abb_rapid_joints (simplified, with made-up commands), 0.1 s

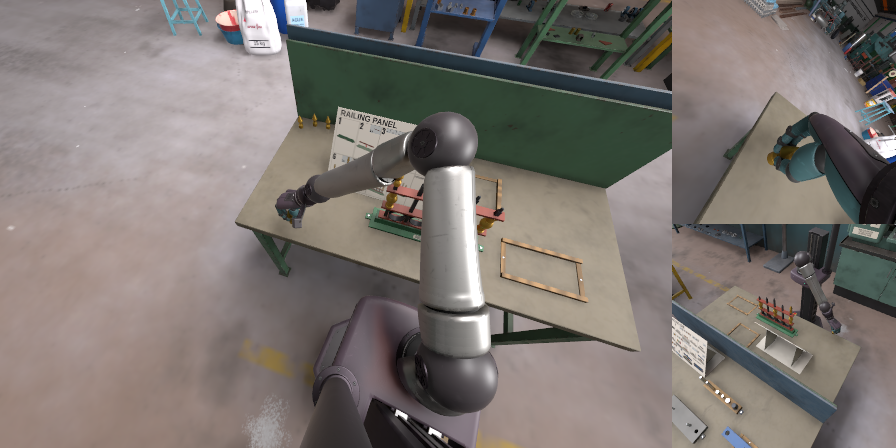R joints -30 60 34 93 -5 6 -49, 318 502 90, 2 1 -100, -9 100 1, 4, tips 15 37 124, 24 54 125, 6 58 125, -10 43 56, -22 41 51. Torso joints 728. Base. Head 25 62. Camera 1 184 834, 43 19 -88, 42 -91 0
MoveAbsJ [-29.5,60.3,34.5,93.0,-4.7,6.1,-49.3], v10, fine, tool0;
g_MoveTo 3.9;
Set_thumb [15.2,37.2,124.0];
Set_index [24.1,54.1,124.8];
Set_middle [6.3,58.0,124.8];
Set_ring [-9.6,42.6,55.9];
Set_little [-21.7,41.4,50.8];
Set_torso [728.1];
Set_base [0.0,0.0,0.0];
Set_head [24.7,62.0];

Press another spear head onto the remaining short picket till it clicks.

MoveAbsJ [-21.8,52.0,37.7,102.3,-4.3,5.7,-49.2], v400, fine, tool0;
g_MoveTo 0.0;
Set_thumb [17.0,52.8,118.1];
Set_index [22.4,47.7,122.3];
Set_middle [5.9,49.9,120.8];
Set_ring [-10.7,43.4,56.0];
Set_little [-21.2,41.0,51.4];
Set_base [0.1,0.0,0.0];
